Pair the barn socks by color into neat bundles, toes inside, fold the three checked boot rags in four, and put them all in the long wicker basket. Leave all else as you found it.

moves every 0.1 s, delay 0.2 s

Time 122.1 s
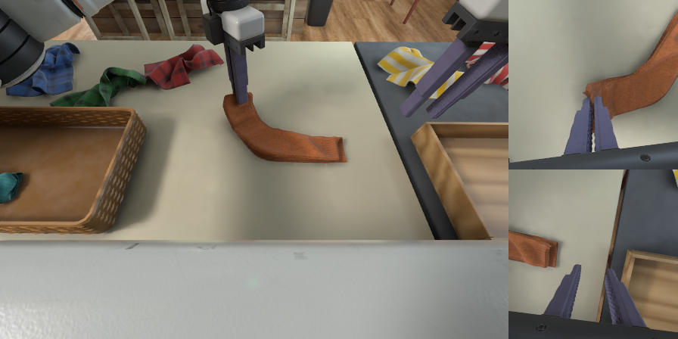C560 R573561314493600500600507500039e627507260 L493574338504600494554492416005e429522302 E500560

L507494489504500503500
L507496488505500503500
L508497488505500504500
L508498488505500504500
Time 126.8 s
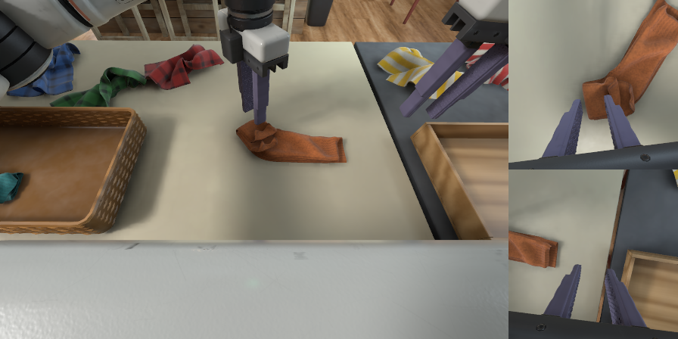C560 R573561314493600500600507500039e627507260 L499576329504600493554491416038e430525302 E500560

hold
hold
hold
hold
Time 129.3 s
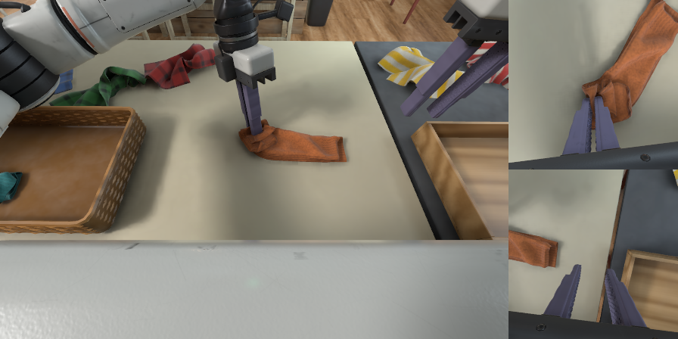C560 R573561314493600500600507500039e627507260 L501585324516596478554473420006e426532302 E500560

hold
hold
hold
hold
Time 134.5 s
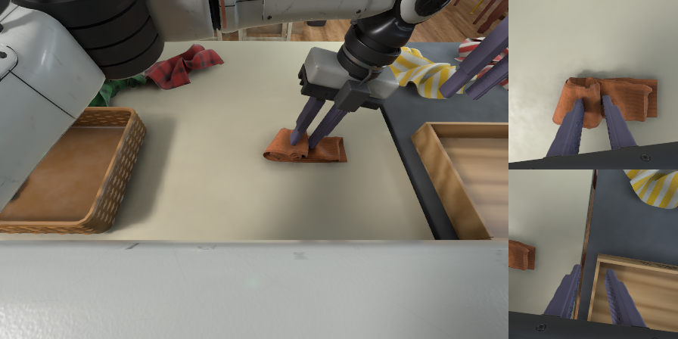C560 R589556320493600500600507500039e629509257 L527580313480598500598520499030e466515298 E500560

L497480500499506490500
L494489500498508491500
L490498501497510493500
L486503501497511493500
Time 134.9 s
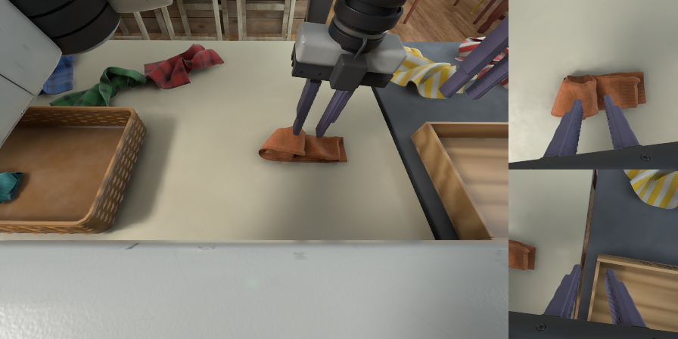C560 R589556320493600500600507500039e629509257 L526571314495600501599505491034e454512300 E500560

L482504501498511493500
L480505501498511493500
L480505501497511494500
L481505501497511494500
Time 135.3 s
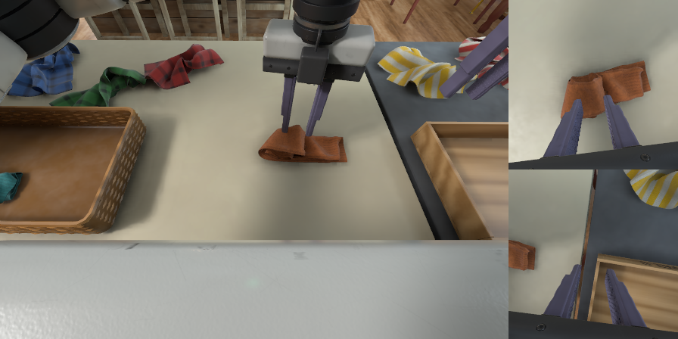C560 R589556320493600500600507500039e629509257 L519572314506600498596494474034e440516302 E500560

L482504501498511493500
L485503501498511493500
L489503500497510494500
L495502500498506496500
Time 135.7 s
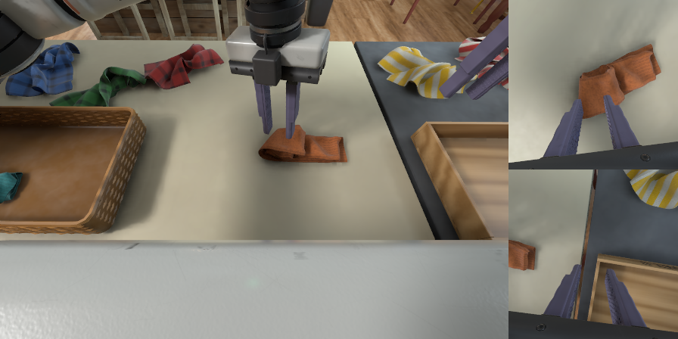C560 R589556320493600500600507500039e629509257 L511574314516599493589483458034e427522302 E500560

hold
hold
L502505500500502500500
L503511501499505500500
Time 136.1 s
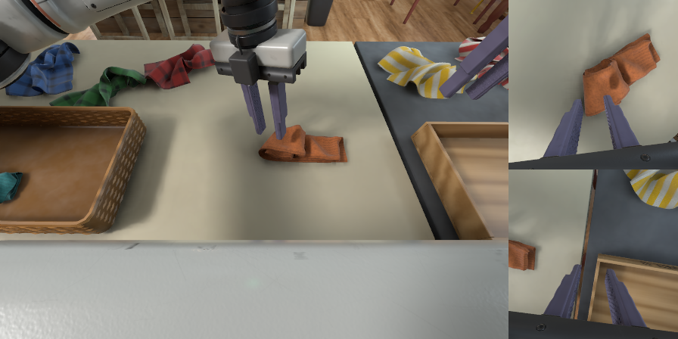C560 R589556320493600500600507500039e629509257 L509575314520597489585477452034e425524301 E500560

L504515501499506500500
L504516501500505499500
L503514500500503499500
L501513500e499503500
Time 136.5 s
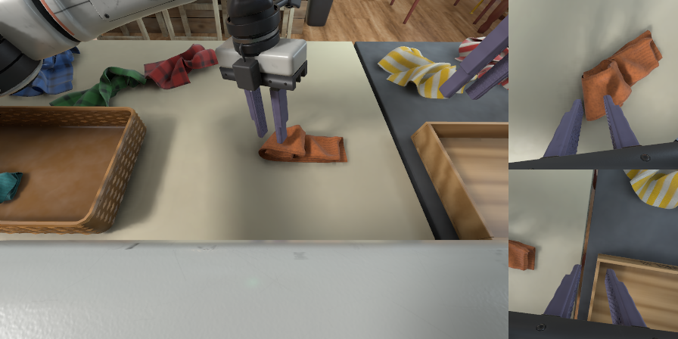C560 R589556320493600500600507500039e629509257 L510580315519597487581477447034e426527302 E500560

L500510500
L500508500
L500505500
L500503500500500500496
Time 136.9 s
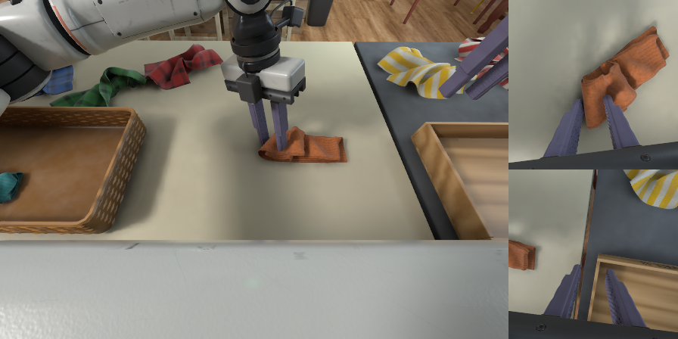C560 R589556320493600500600507500039e629509257 L511585315520597487580476445034e426529302 E500560

L501502499498500497500
L502502499496500495490
L502502499495500494500
L502501499495500493494
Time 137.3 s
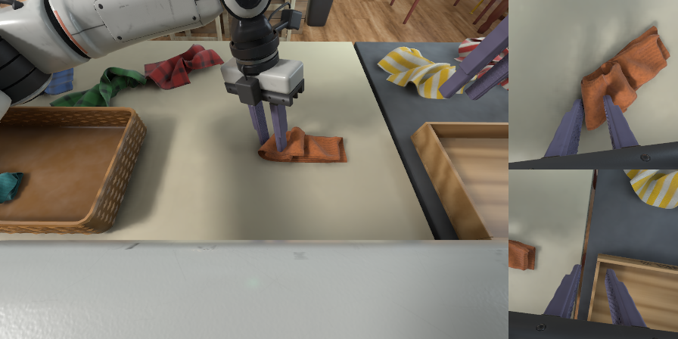C560 R589556320493600500600507500039e629509257 L511585315523596485579472446025e425531302 E500560

L502502498495500493500
L502502498495500493494
L503502498495500493500
L503502498496500494493
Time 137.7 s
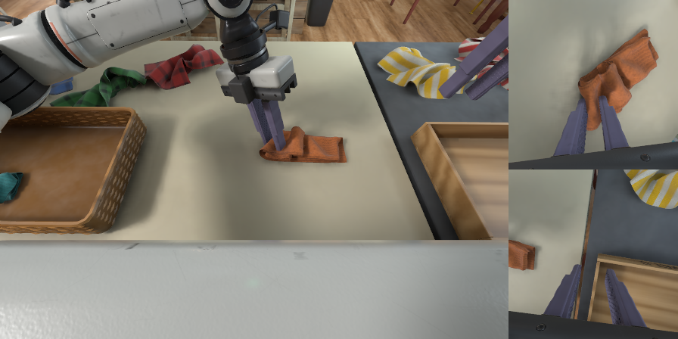C560 R589556320493600500600507500039e629509257 L512585314533592478576460448015e421535300 E500560

L503503498497500496493
L502503498499500499495
L501503499500500500495
hold
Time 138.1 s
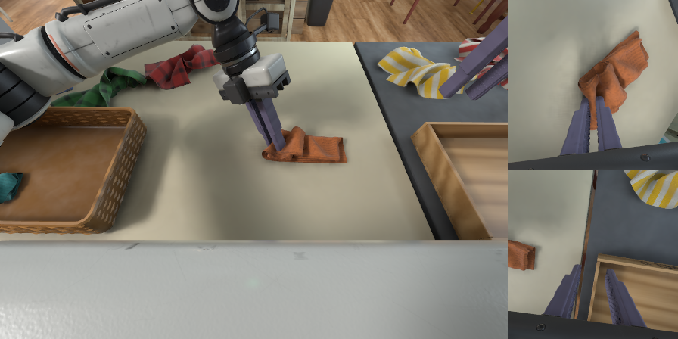C560 R589556320493600500600507500039e629509257 L513585313540588473572452450008e419538300 E500560

hold
L497501500
L494499500
L490497500
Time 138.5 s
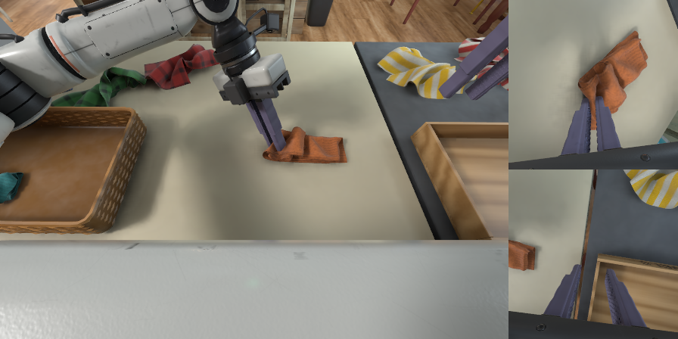C560 R589556320493600500600507500039e629509257 L513585313540588473572452450008e419538300 E500560

L488496499
L485497499
L482498500
L479499500499500500500
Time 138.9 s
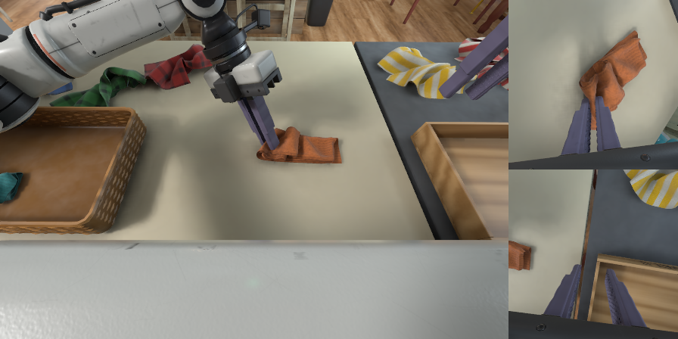C560 R589556320493600500600507500039e629509257 L508583313540588474572452450008e415537298 E500560

L477500499
L475500499
L475499499e481498491
L477499500e482496491
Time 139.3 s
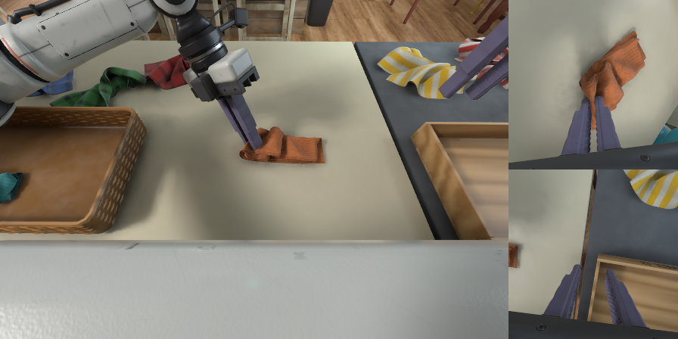C560 R589556320493600500600507500039e629509257 L498583313540588473572452450008e406538295 E500560

L479499500
L482499500
L486498499500500501500
L492495500502497504500
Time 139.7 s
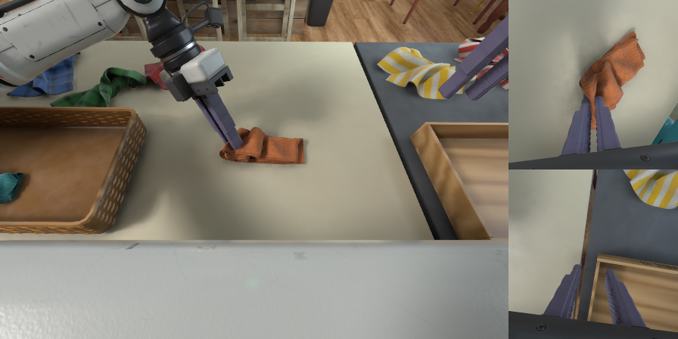C560 R589556320493600500600507500039e629509257 L488583313540588473572452450008e399537291 E500560

L496492500504494507500
L498490500504493509500
L499488500504493510500
L502488500504491510500
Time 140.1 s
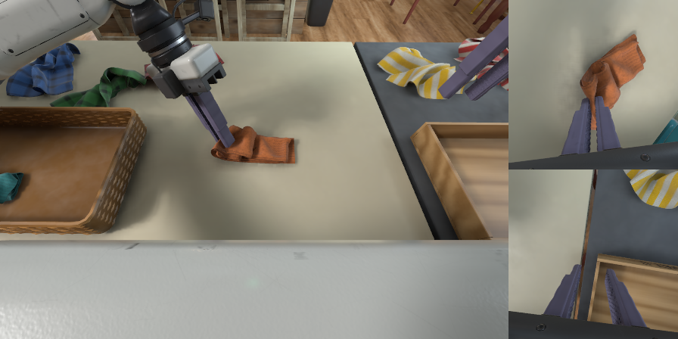C560 R589556320493600500600507500039e629509257 L486579312533592480580461454008e399533291 E500560

L504490500504490509500
L506491500504490509500
L508491500504489509500
L509492500504489509500
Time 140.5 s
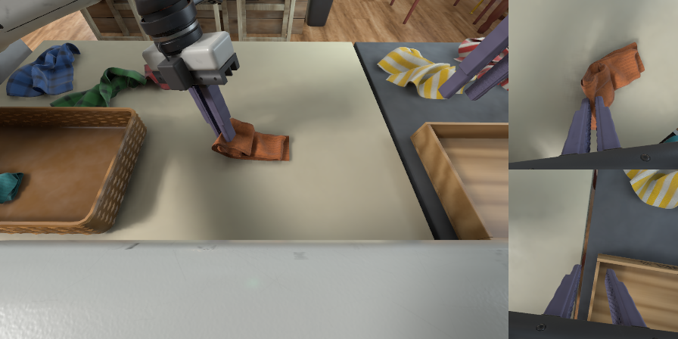C560 R589556320493600500600507500039e629509257 L487575312522597489590476464008e404526294 E500560

L509493500504489509500
L511495501503489509500
L512497500502488510500
L513497500501488510500
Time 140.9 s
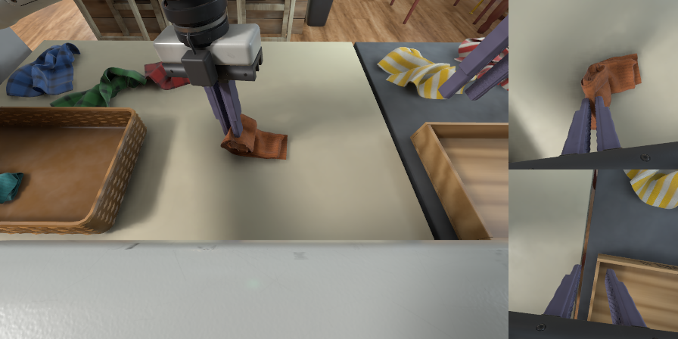C560 R589556320493600500600507500039e629509257 L492572313509600497597491479008e414519298 E500560

L514497500501488509500
L514498500501488509500
L514499500502488510500e534486502
L515501500501489509500e534484500
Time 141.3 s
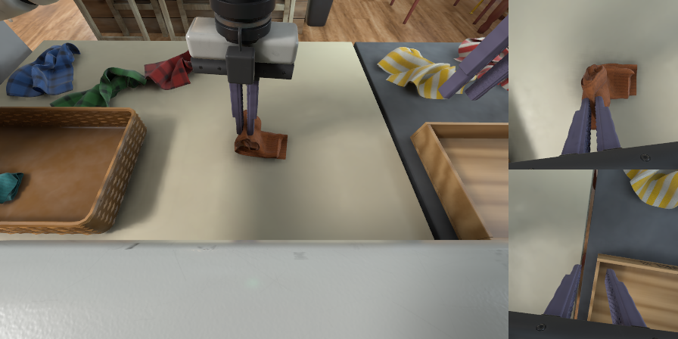C560 R589556320493600500600507500039e629509257 L498571312494600499600506497008e428514301 E500560

L514503500500490508500e531484498
L513505500500491507500e530490498
L514506500500491507500e530498498
L513507501500491507500e531496496
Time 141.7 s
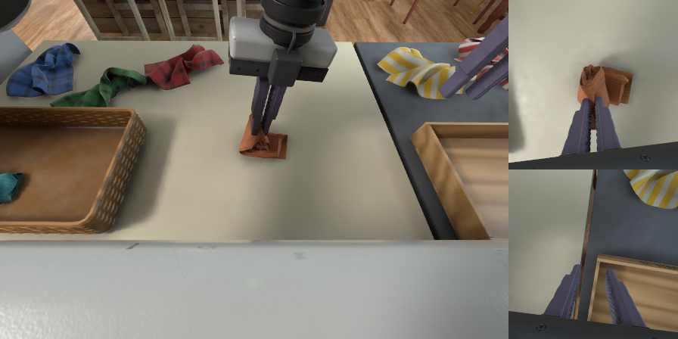C560 R589556320493600500600507500039e629509257 L504572312481598498597519513008e443508300 E500560

L512508501500491507500e530493494
L511509501500493506500e527498495
L510510500500495505500e523503496
L508511500500496504500
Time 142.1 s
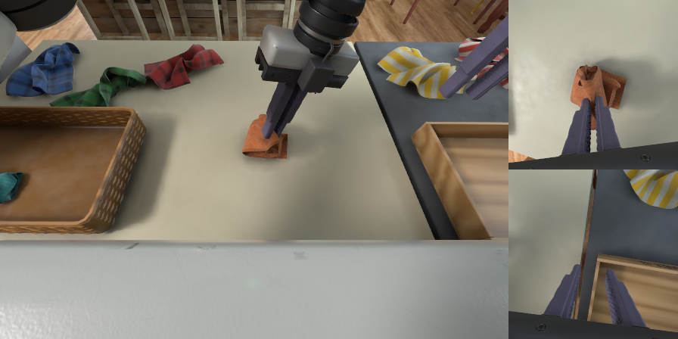C560 R589556320493600500600507500039e629509257 L509575313471596494592529525008e456507299 E500560

L508511500500496504500
L507510501500495504500
L505508501499495504500
L502505500
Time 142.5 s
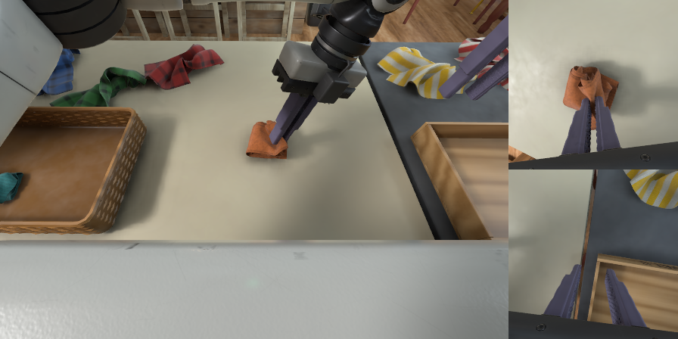C560 R589556320493600500600507500039e629509257 L513580313466594491588535531008e464510297 E500560

hold
hold
hold
hold
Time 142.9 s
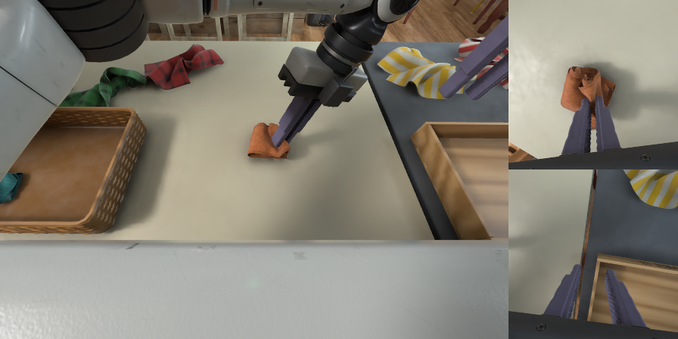C560 R589556320493600500600507500039e629509257 L513581313464593490587537532008e466511297 E500560

L501501500500500501504
L501502500500500501516
hold
L501502500501500499519
L505501501501501496500
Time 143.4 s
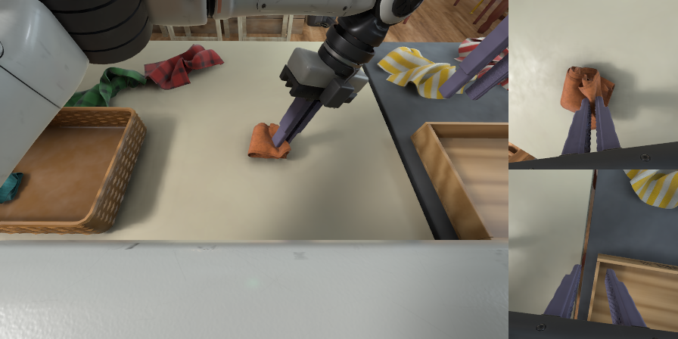C560 R589556320493600500600507500039e629509257 L513581313463592490587538532024e467512296 E500560

L510499503501501493503
L512497503502502491500
L511496503502503491510
L506489502501505491500
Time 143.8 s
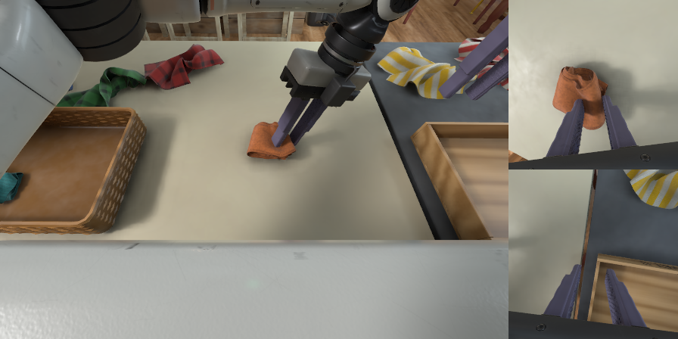C560 R589556320493600500600507500039e629509257 L517581314472596492590529531030e464511297 E500560

L502481500500507491510
L499478500501509491500
L499480500500510492505
L498487500499513495500
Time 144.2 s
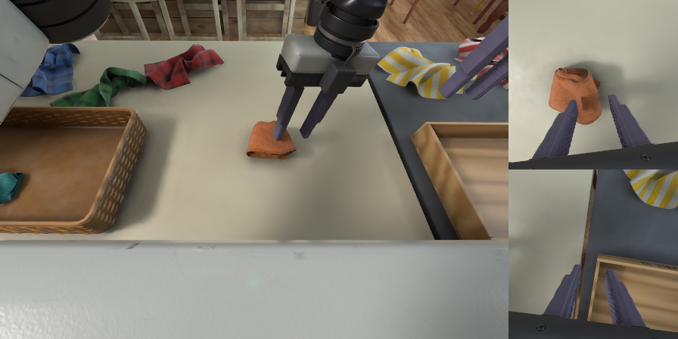C560 R589556320493600500600507500039e629509257 L519574314484599496596516522050e456507299 E500560

L497495500499516498505e492496500
L496499500499518499500
L496500500499519499505
L495500500499519499500
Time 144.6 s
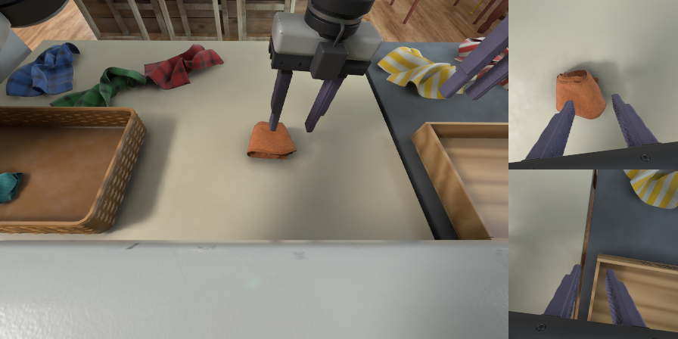C560 R589556320493600500600507500039e629509257 L517570314489599498599511499060e451505299 E500560

L495500500499518499505
L495500500499518499500
L494499500499518499505
L494499501499518499500
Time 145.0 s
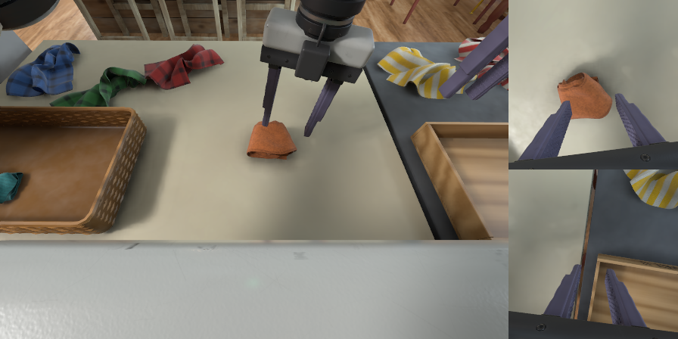C560 R589556320493600500600507500039e629509257 L515570314491600500595509470070e448507300 E500560

L494500500499519499504
L494500500499519499500e491501501
L494499500499518498505e489498500
L494499501499518498500e490502501
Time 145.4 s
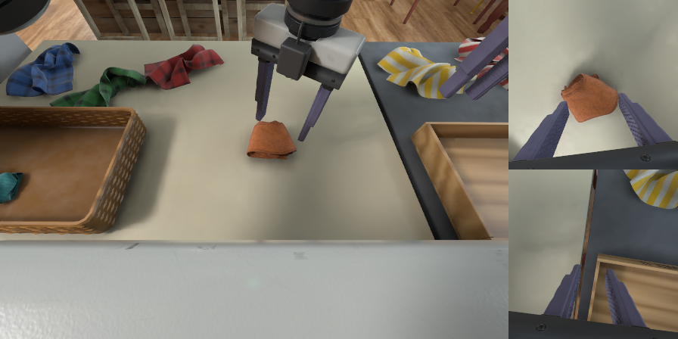C560 R589556320493600500600507500039e629509257 L513570314493600501583507444079e444508300 E500560

L494500501499518499505e491504501
L495500500499518499500e492503501
L495500500499518499505
L495500500499519499500
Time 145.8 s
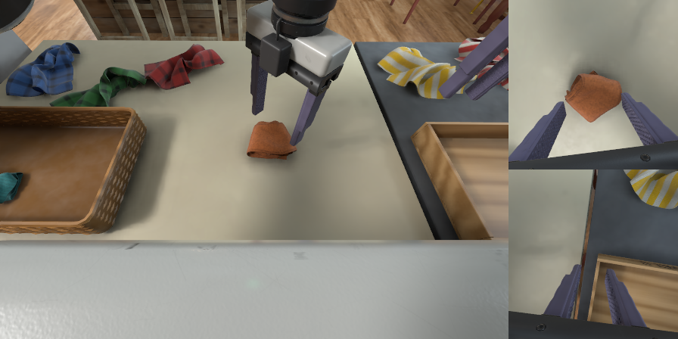C560 R589556320493600500600507500039e629509257 L510570315496600501564504423089e439509301 E500560

L495500500499518499505
L496500500499518499500
L497500500499518499505
L497500501499518498500
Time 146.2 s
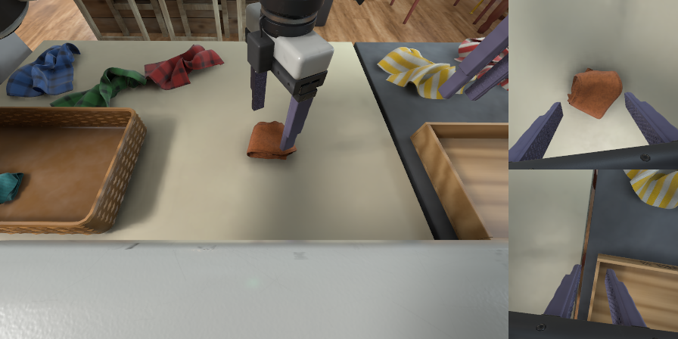C560 R589556320493600500600507500039e629509257 L508570315498600501540502408099e436511301 E500560

L498500501499517498500
L499500500500511499500
hold
hold
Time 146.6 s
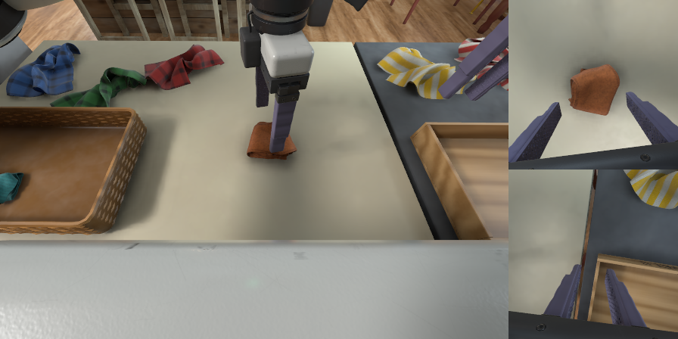C560 R589556320493600500600507500039e629509257 L507570315500600500518500402104e434513301 E500560

hold
L501505500500504500500
L502511500500508500500
L503516501500509500500e502505501
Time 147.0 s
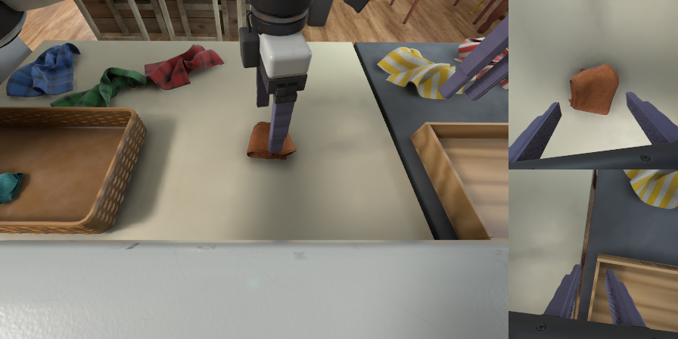C560 R589556320493600500600507500039e629509257 L507571315500600500515500401104e434513301 E500560

L503519501500509500500
L504520501500509500500
L503519500500508500497
L502517501500505500497
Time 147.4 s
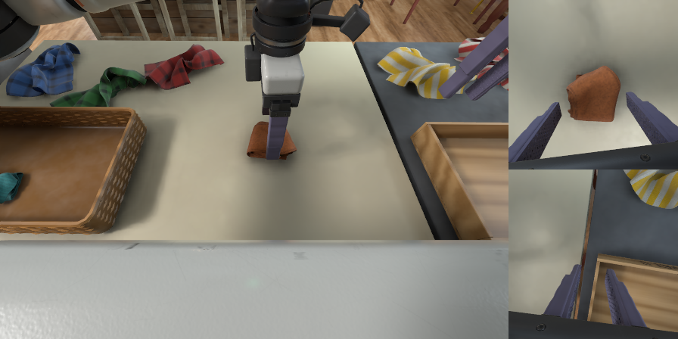C560 R589556320493600500600507500039e629509257 L509579315500600500501500400104e435517302 E500560

L500515500500502500496
L500513500
L500510500
L500506500
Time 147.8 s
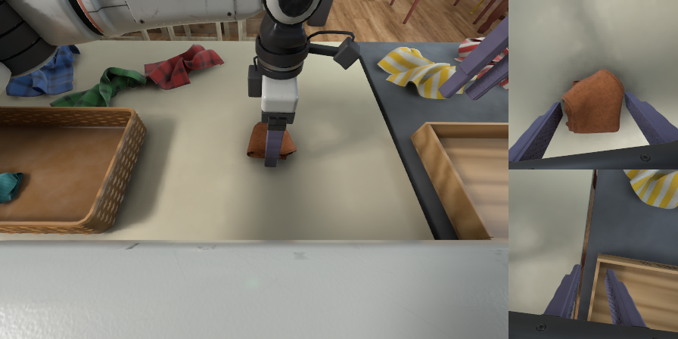C560 R589556320493600500600507500039e629509257 L509585315500600500496500400100e435520303 E500560

hold
hold
L500499500500500500497
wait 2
L500500500
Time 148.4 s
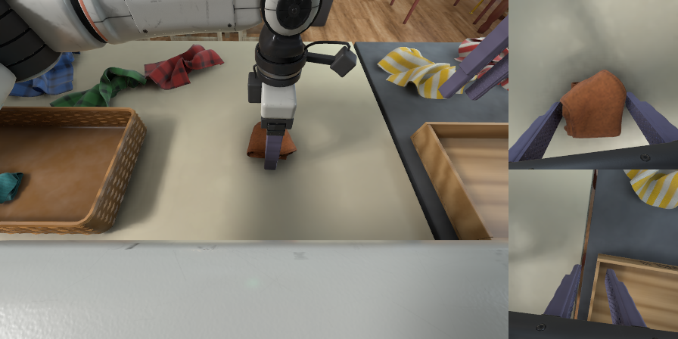C560 R589556320493600500600507500039e629509257 L509587315500600500496500400100e435521303 E500560

L500500500500500500497
L500500500500500500497
L500500500500500500497
L500500500500500500497
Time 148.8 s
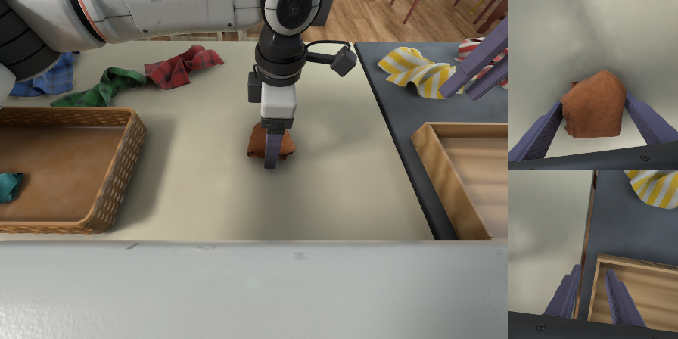C560 R589556320493600500600507500039e629509257 L509587315500600500496500400094e435521303 E500560

L500500500500500500497
L500500500500500500497
L500500500500500500497
L500500500500500500497
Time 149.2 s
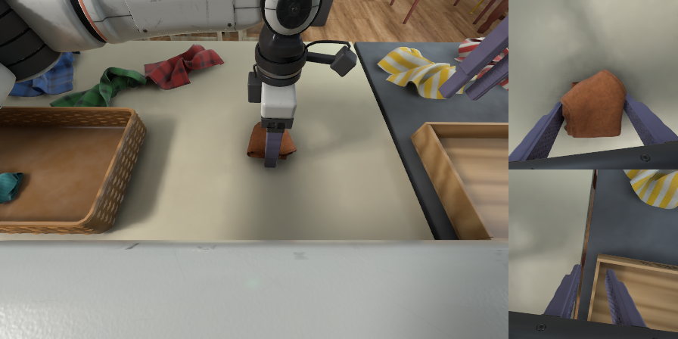C560 R589556320493600500600507500039e629509257 L509587315500600500496500400088e435521303 E500560

L500500500500500500497
hold
L500500500500500500497
hold
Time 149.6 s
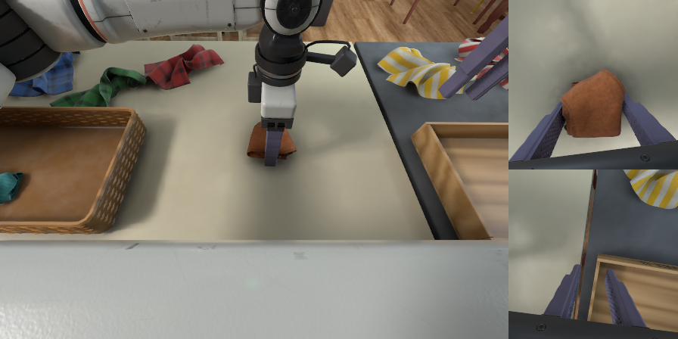C560 R589556320493600500600507500039e629509257 L509587315500600500496500400084e435521303 E500560

L500500500500500500497
hold
L500500500500500500497
hold
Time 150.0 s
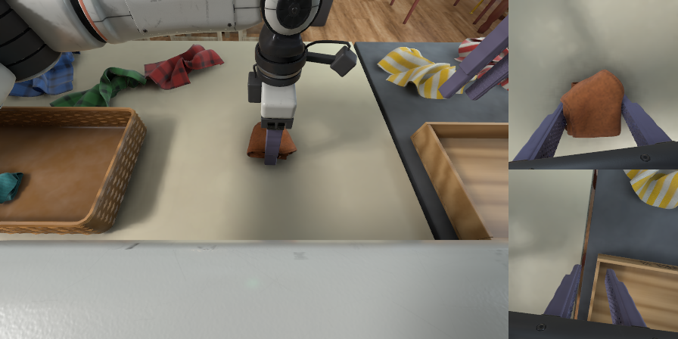C560 R589556320493600500600507500039e629509257 L509587315500600500496500400078e435521303 E500560

L500500500500500500497
hold
L500500500500500500497
hold
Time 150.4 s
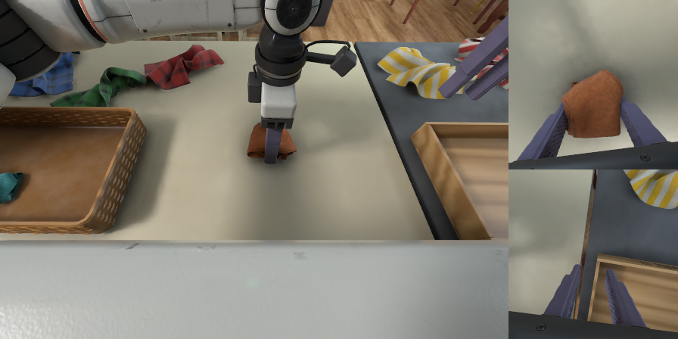C560 R589556320493600500600507500039e629509257 L509587315500600500496500400072e435521303 E500560

L500500500500500500497
hold
L500500500500500500497
hold
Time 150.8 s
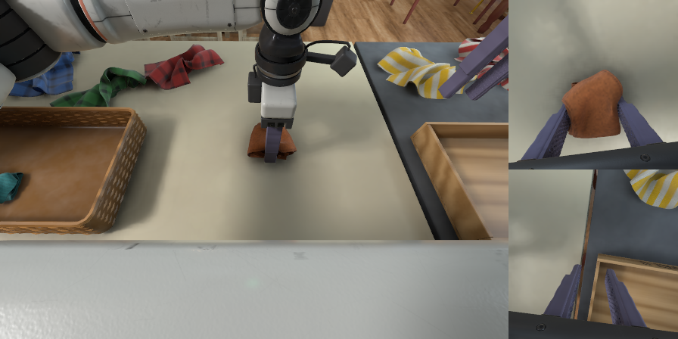C560 R589556320493600500600507500039e629509257 L509587315500600500496500400066e435521303 E500560

L500500500500500500497
hold
L500500500500500500497
hold
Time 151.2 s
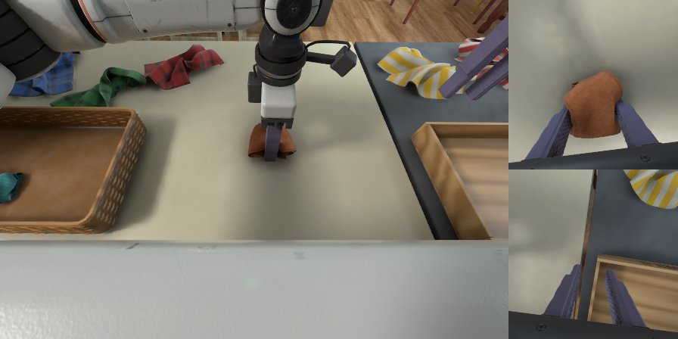C560 R589556320493600500600507500039e629509257 L509587315500600500496500400060e435521303 E500560

L500500500500500500497
hold
L500500500500500500497
hold
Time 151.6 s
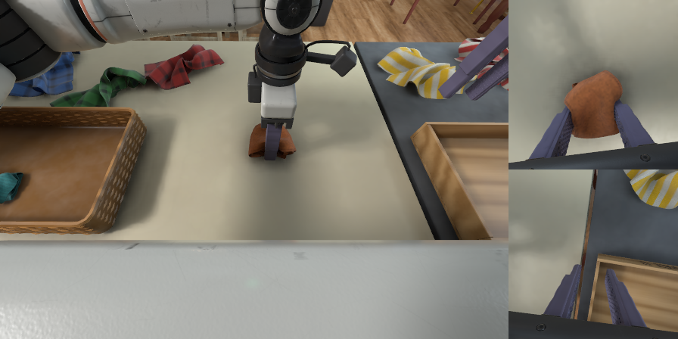C560 R589556320493600500600507500039e629509257 L509587315500600500496500400054e435521303 E500560

L500500500500500500497
hold
L500500500500500500497
hold
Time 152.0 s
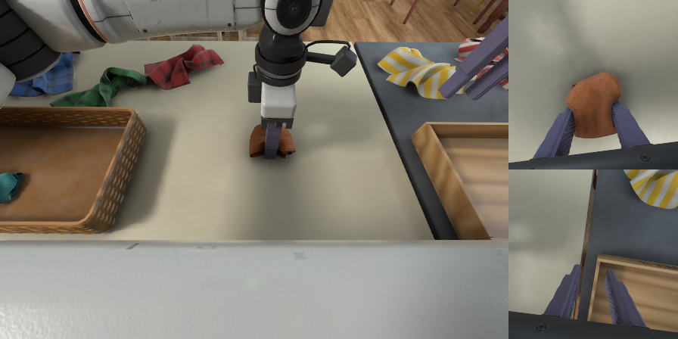C560 R589556320493600500600507500039e629509257 L509587315500600500496500400049e435521303 E500560

L500500500500500500497
hold
L500500500500500500497
hold
